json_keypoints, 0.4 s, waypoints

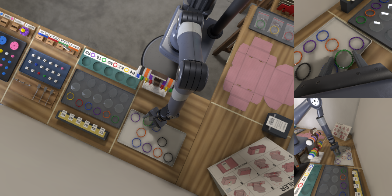R 576 17 47, 51 -40 -76, -53 -84 8, 61. Base. Camera 512 -11 1108, -6 -4 -100, -41 91 -1
{"arm": {"points": [514.3, 64.6, 138.6, 597.5, 51.1, 44.0, 554.3, -17.5, 50.8]}, "base": [0.0, 0.0, 0.000]}

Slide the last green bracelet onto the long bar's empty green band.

{"arm": {"points": [465.6, 119.9, 154.9, 535.9, 90.2, 54.4, 512.4, 23.6, 88.1]}}
